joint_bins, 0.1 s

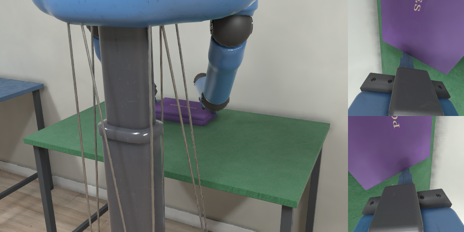R joints -32 34 58 -21 -62 -53, 684 75 52, 60 -1 -80, 80 0 60, 0. L joints 22 26 72 14 -65 -115, 688 410 54, 59 0 -80, -80 0 -59, 0. Torso joints 669. Base. Camera -955 -587 667, 83 44 -34, 46 -88 -2

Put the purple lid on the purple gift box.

128 128 128 128 128 128 0 128 128 128 128 128 128 0 128 128 128 128
